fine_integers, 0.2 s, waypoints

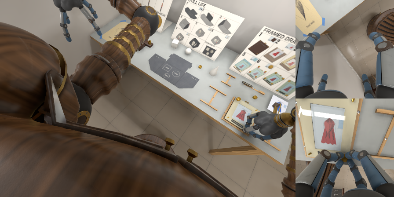R 484 -435 35, 0 0 -100, -77 -64 0, 17, tips 0 -17 178, 17 -1 178, 4 19 178, -20 1 178. L 501 640 317, 0 0 -100, 0 -100 0, 195, tips 0 110 179, 110 0 179, 0 -110 179, -110 0 179. Base. Camera 90 28 745, 38 20 -90, 45 -89 0
48384,-43461,3541,-28450,13277,-51,1660,0,-1738,17777,1680,-124,17764,423,1882,17848,-1983,66,17817,50105,63972,31711,31410,-8,-32,19540,0,10971,17885,10970,2,17886,-4,-10983,17879,-10981,-1,17880,0,0,0

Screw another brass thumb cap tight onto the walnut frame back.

48394,-43498,3437,-28454,13307,-56,2220,0,-2056,17816,2022,-237,17794,387,2212,17877,-2290,28,17867,50104,63949,31728,31409,-9,-17,19540,0,10971,17885,10970,2,17886,-4,-10983,17879,-10981,-1,17880,9,4,4
